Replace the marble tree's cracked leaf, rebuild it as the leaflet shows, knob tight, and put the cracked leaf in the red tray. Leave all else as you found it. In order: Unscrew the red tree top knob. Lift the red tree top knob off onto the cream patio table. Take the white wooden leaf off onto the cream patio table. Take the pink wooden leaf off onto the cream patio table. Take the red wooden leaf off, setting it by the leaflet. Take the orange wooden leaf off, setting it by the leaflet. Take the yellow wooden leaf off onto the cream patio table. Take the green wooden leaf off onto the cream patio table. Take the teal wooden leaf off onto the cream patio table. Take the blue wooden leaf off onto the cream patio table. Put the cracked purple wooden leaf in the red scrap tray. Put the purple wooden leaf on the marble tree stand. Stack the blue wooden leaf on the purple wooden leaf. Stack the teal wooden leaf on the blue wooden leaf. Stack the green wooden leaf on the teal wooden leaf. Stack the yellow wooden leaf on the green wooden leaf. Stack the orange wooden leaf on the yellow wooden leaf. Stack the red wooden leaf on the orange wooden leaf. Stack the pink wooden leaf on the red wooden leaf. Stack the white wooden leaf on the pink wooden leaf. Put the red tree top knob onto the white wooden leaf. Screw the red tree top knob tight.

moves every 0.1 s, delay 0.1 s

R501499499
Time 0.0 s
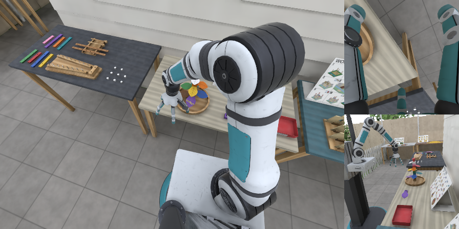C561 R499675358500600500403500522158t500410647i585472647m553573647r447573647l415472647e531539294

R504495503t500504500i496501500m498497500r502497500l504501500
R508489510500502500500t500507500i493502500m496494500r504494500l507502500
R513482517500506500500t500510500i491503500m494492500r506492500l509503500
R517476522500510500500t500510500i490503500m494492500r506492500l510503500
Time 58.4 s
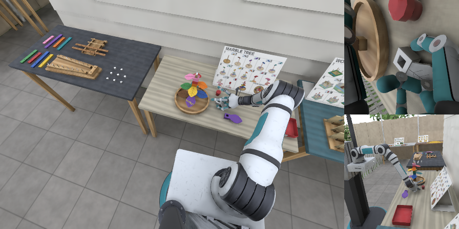C561 R588725403431562538515564424094t500393638i535489647m488483593r478530647l403469640e598605327

R497467500
R493461500500499501500
R488454500500497501500
R482451500500495501500
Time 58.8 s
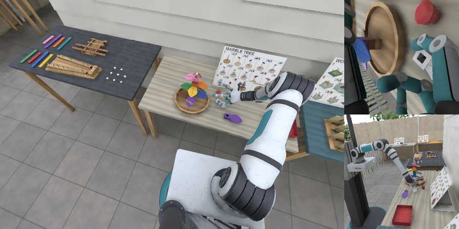C561 R586711403431561538515564424094t500393638i535489647m488483593r478530647l403469640e597594325

R478450501501495501500
R476452501501495501500
R475452501500495502500
R474453502500495502500
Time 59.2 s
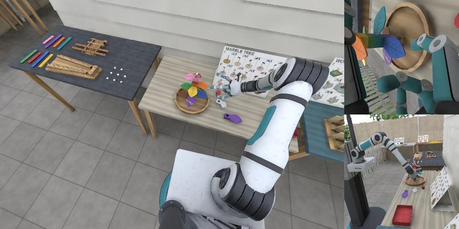C561 R577690404428560534520565426094t500393638i535489647m488483593r478530647l403469640e590578323

R473454502501495502500
R471455502501494502500
R470456502500495501500
R469459503500495501500
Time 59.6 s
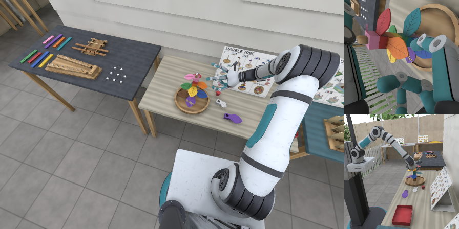C561 R564670405424559529524566428094t500393638i535489647m488483593r478530647l403469640e582565319

R469466503500496502500
R471474503500497502500
R477486503
R483496503501499500500
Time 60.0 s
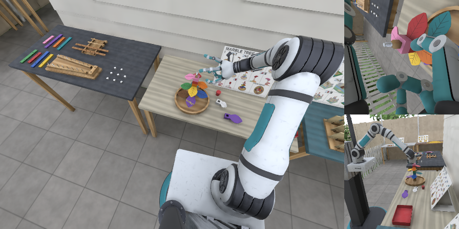C561 R551657406422558525526566430094t500393638i535489647m488483593r478530647l403468640e575557316

R491499502
hold
hold
hold
hold
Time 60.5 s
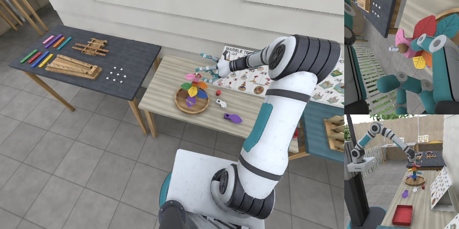C561 R548657407422558525527566430094t500393638i535489647m488483593r478530647l403469640e572557316

hold
R501500498
hold
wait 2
R495503501
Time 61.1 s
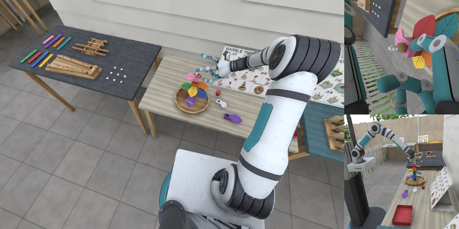C561 R548657407422558525527566430094t500393638i535489647m488483593r478530647l403469640e572557316

R488508503
R484511504
R483513504
R484513504
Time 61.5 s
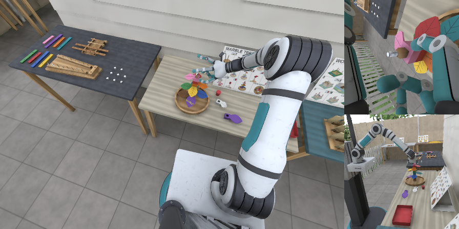C561 R543661409422558525527566430094t500393638i535489647m488483593r478530647l403468640e571558318

R487512503
R489510502
R492509501
R496504500
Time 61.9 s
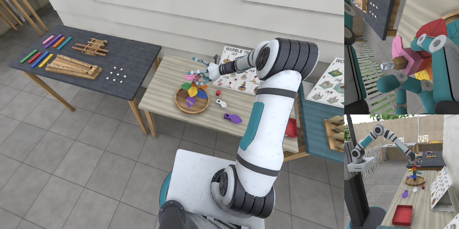C561 R537667411422558525527566430094t500393638i535489647m488483593r478530647l403469640e569562321

hold
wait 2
Rt500504503i490503500r506492500
Rt500501500i492503501r505494501
Rt500499500i492503501r505493501
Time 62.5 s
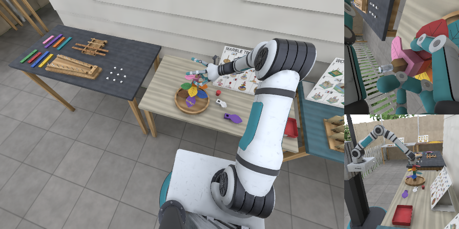C561 R536667411422558525527566430092t500394639i534489647m488483593r479529647l403469640e568562322

Ri492503500r505493500
Rt500499499
Rt500502501i495501499
Rt500502500i494502498r505494498
